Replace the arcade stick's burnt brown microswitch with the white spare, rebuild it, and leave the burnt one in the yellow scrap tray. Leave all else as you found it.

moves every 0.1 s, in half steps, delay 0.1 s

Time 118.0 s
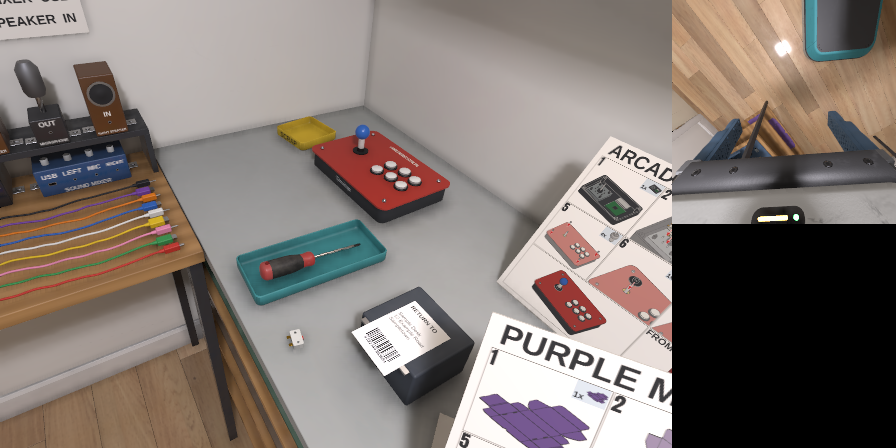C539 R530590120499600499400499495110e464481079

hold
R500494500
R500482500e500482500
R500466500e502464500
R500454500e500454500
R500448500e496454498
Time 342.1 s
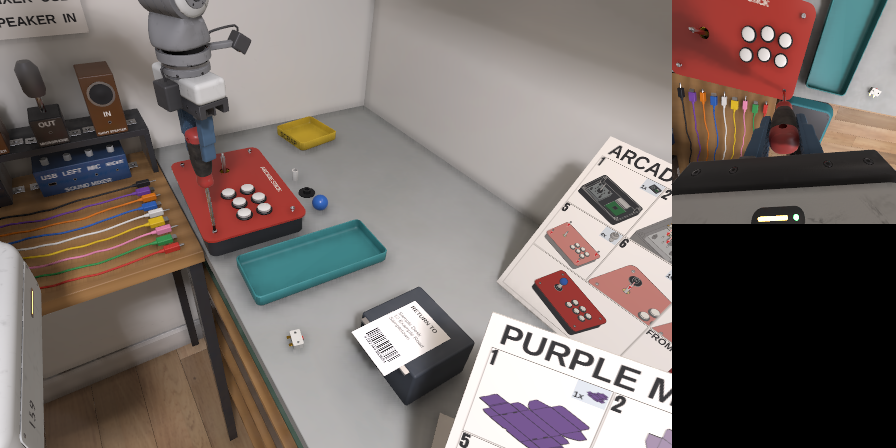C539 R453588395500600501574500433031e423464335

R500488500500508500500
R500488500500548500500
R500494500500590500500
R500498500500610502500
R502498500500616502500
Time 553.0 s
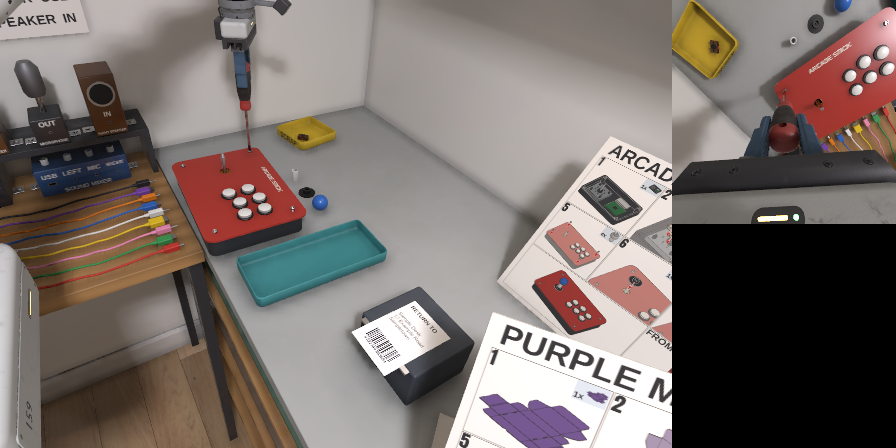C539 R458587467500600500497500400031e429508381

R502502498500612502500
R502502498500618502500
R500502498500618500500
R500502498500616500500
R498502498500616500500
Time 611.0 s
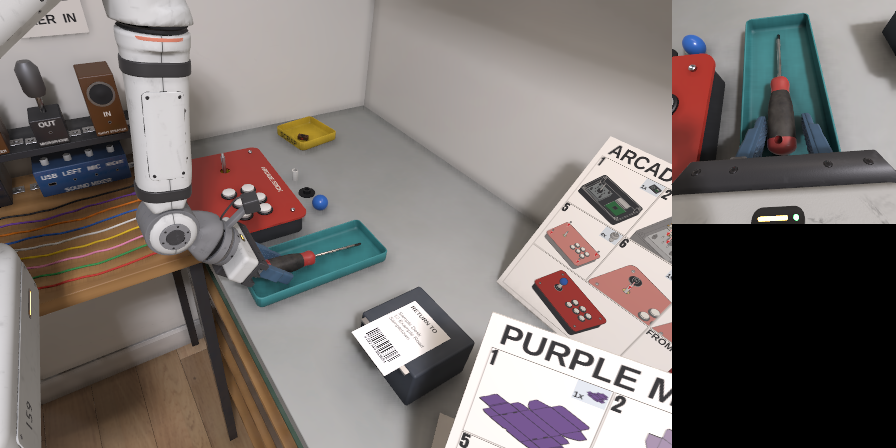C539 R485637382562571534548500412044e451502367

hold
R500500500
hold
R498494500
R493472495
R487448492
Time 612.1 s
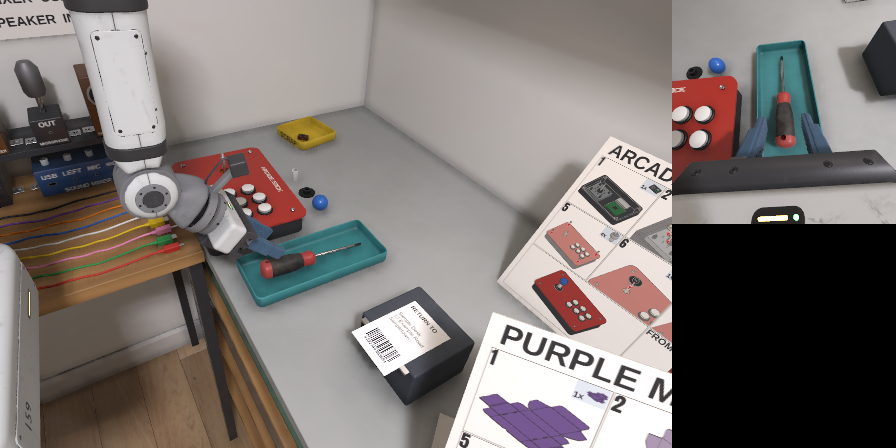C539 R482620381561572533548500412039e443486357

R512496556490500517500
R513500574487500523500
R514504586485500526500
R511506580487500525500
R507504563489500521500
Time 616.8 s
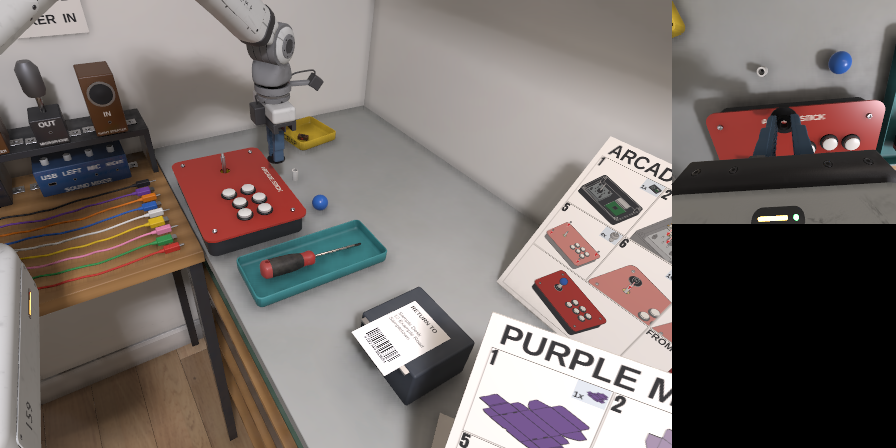C539 R473617445501600500548500412017e441507376

R391462501
R397464500
R428478500
R462494500
R484508500
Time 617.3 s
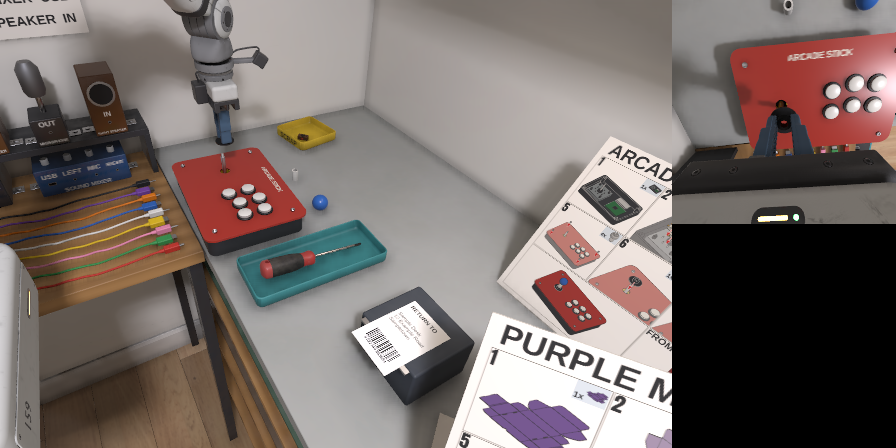C539 R449609446501600500548500412017e426495374

R490514501
R492524501
R496530500
R500522500
hold
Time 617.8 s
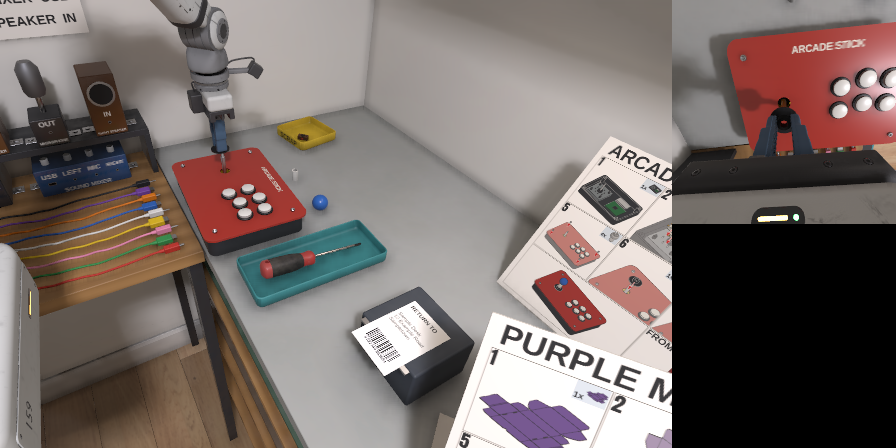C539 R447614446500600500548500412017e425497375

hold
hold
R502506502
R504510502
R502514502
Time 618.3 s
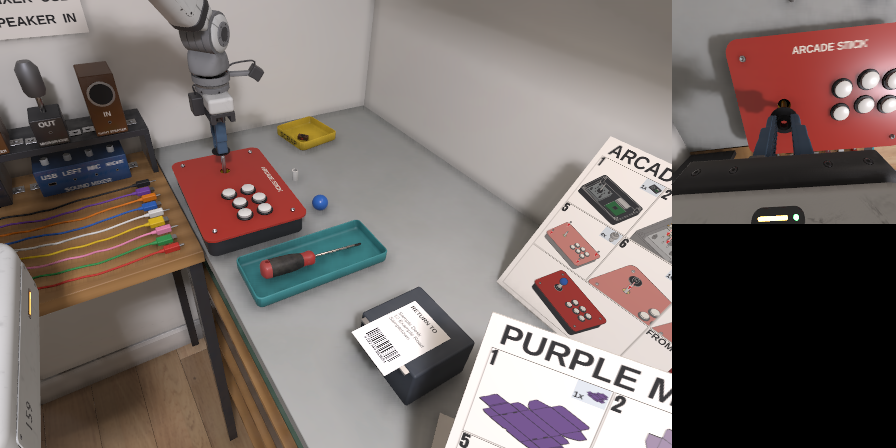C539 R447615446500600500548500412017e426498376

R500514500
R500514500
R500514500
hold
hold
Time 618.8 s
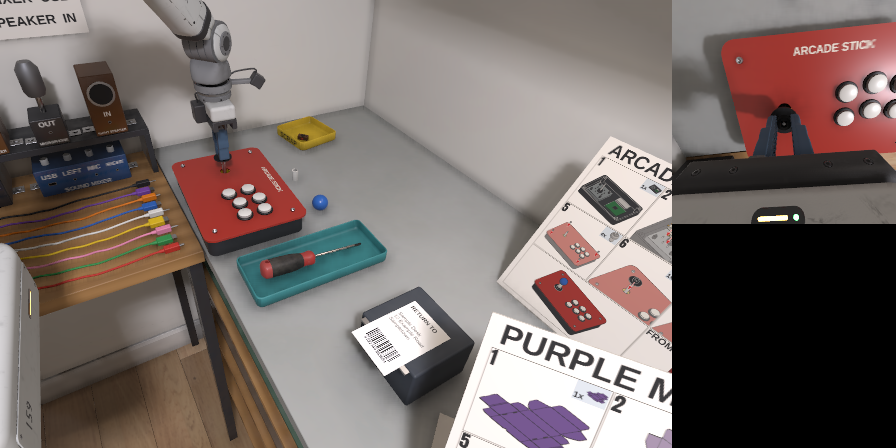C539 R447619446500600500548500412017e426500377

hold
hold
R500520500
R500540500
R500542500
R500528500
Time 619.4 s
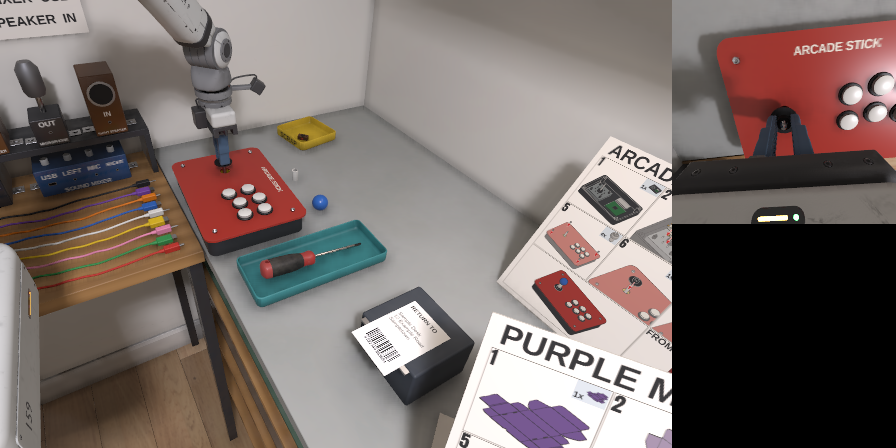C539 R447623446500600500548500412017e427503379

R500514500
R500506500500500500515
hold
hold
R500500500
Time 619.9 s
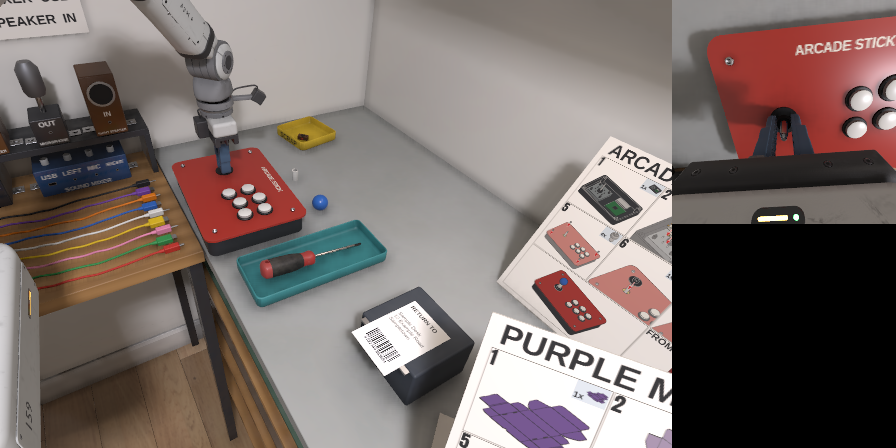C539 R447627446500600500548500412021e427506380

hold
hold
hold
hold
R500470500
R500442500
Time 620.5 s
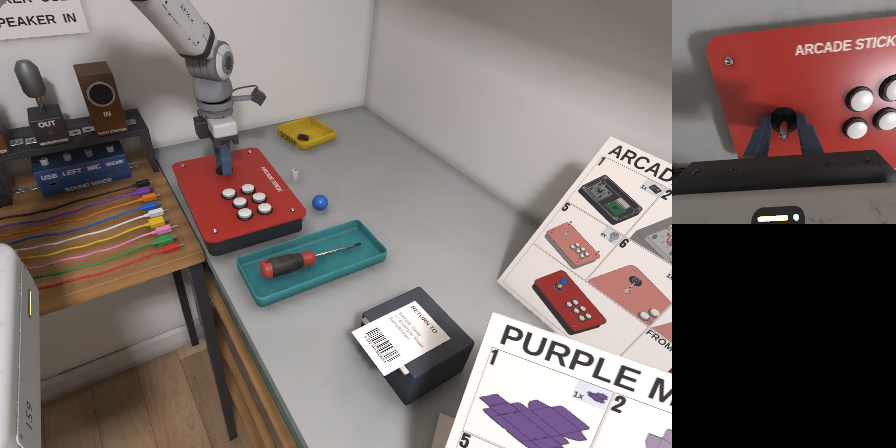C539 R447627446500600499548499412032e427506380

R504428500
R512434503500498500500
R519454506500496500500
R525478507500494500500
R545500515500490500500
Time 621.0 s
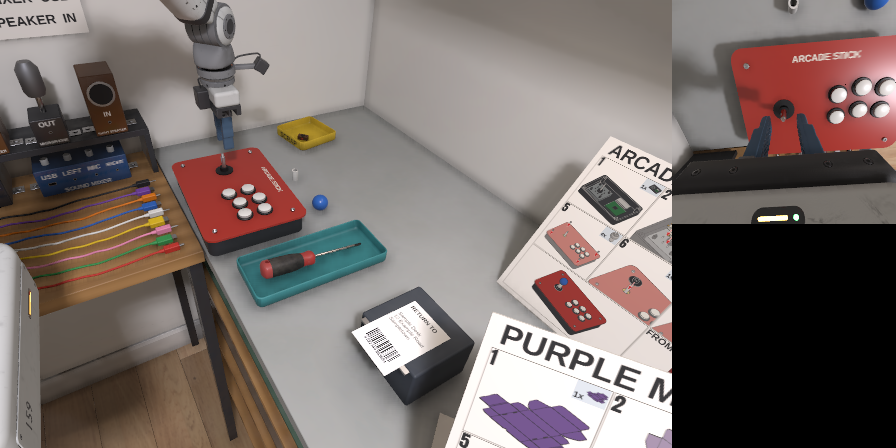C539 R450611447500600500549500413032e427498375

R568516524500486500500
R589530531500482500500
R599536534500480500500
R601538534500480500500
R593536533500480500500
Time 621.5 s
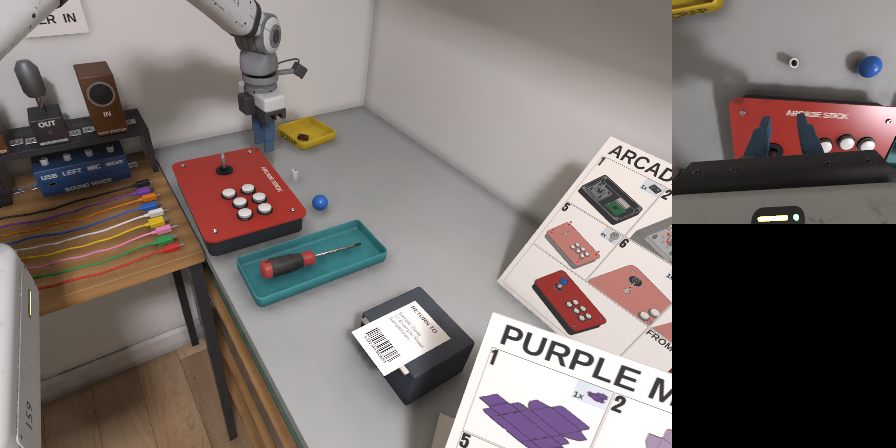C539 R471618454500600500562500422032e437511380

R568536524500486498500
R539538513502492498500
R515542506
R506544503
R502530502
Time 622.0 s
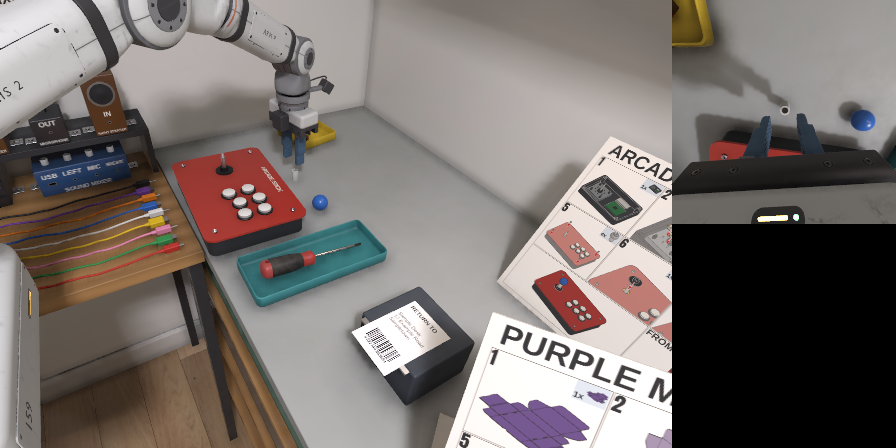C539 R484627459500600500569500428032e446530383

hold
hold
hold
R502520500
R504538498
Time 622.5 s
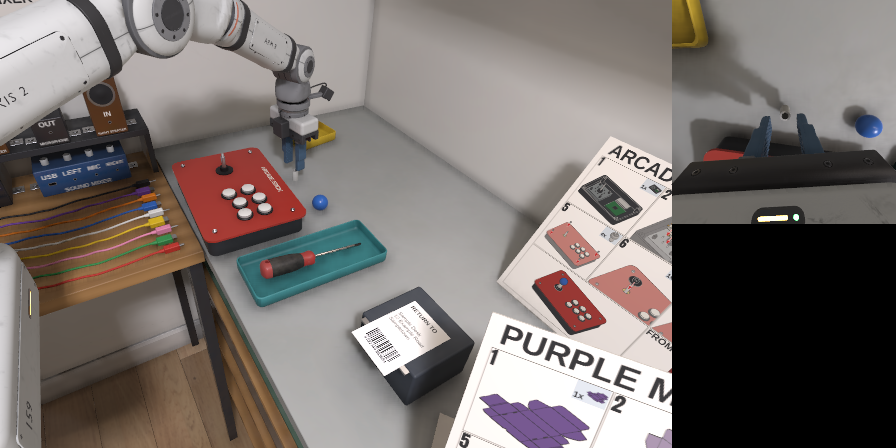C539 R484631459500600500569500428032e446532384

R504536498
R502520500
hold
hold
R500500500500498500468
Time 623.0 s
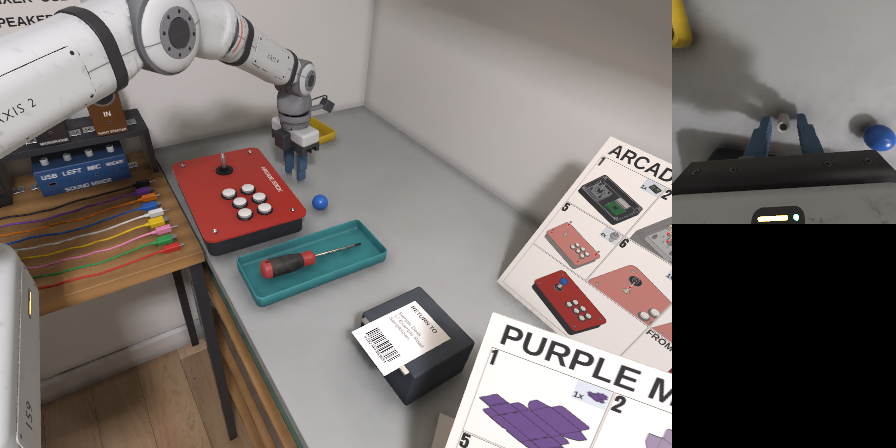C539 R485638459500600500569500428032e447537384

hold
hold
hold
hold
hold
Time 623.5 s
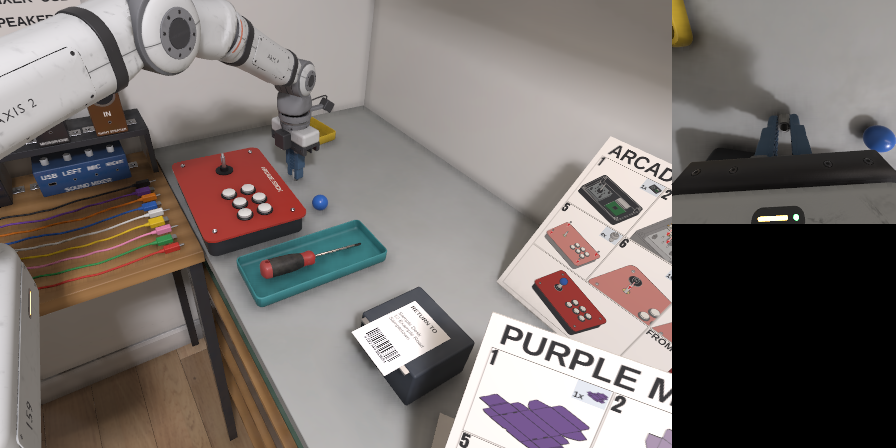C539 R485638459500600500570500428013e447538384

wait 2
R498472500
R492442497
R473420491
R454416483
R430426476
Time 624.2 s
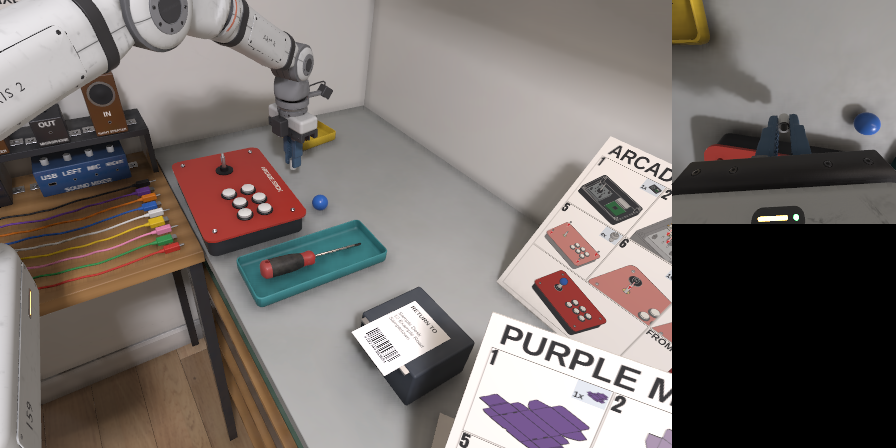C539 R483628458500600501570500428013e445528383

R415442470
R407454467
R405458469
R409460469
R419466472
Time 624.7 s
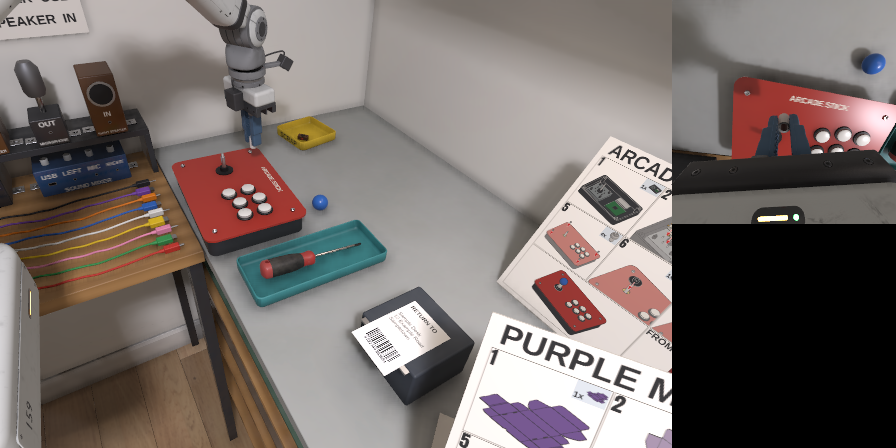C539 R461612451500600501570500428013e432503377

R446482480
R473496491
R488506497
R492512497
R494524497
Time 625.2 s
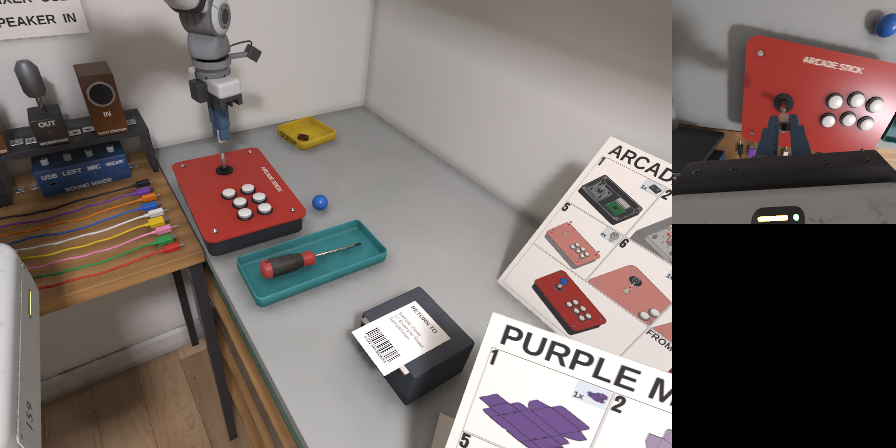C539 R448608446500600500570500428013e425495373

R498530500
R500520500
R500506500
hold
R500500500
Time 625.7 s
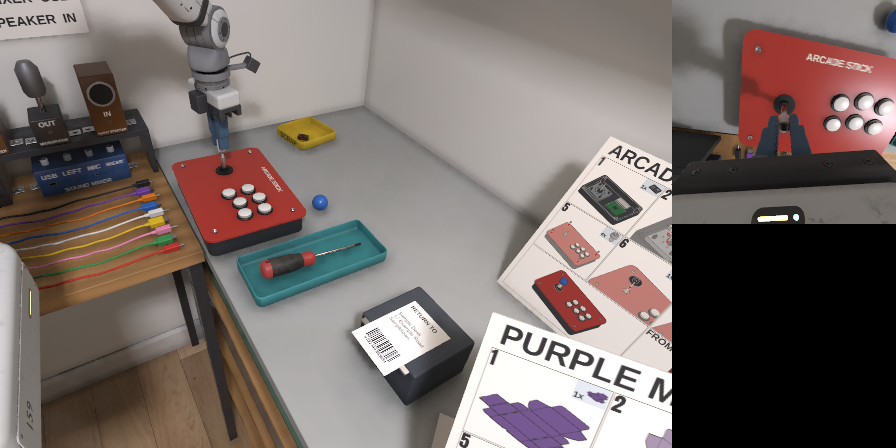C539 R447613446500600500570500428013e426497375

hold
hold
R500506500
R500512502
R500516502
R500514500
